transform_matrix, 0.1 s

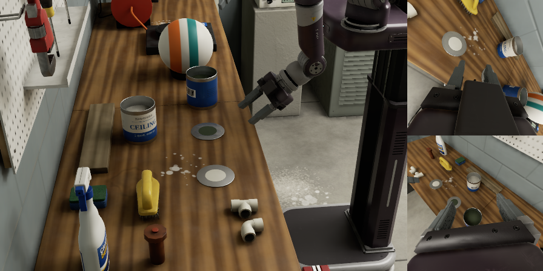R 490 -71 1232, 62 54 -57, 75 -62 23, 94. L 418 337 1029, 75 -1 -66, 40 -79 47, 47. Camera 643 1696 1795, -6 -85 -52, -100 8 -2
right matrix: 0.233 0.751 0.618 0.490 0.571 -0.620 0.538 -0.071 0.787 0.227 -0.573 1.232; gripper: 0.094
left matrix: 0.523 0.395 0.755 0.418 0.613 -0.790 -0.011 0.337 0.592 0.468 -0.656 1.029; gripper: 0.047

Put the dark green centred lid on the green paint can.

right matrix: 0.232 0.751 0.618 0.490 0.570 -0.620 0.539 -0.071 0.788 0.227 -0.572 1.232
left matrix: 0.444 0.512 0.735 0.432 0.724 -0.689 0.042 0.345 0.528 0.514 -0.676 1.014; gripper: 0.041
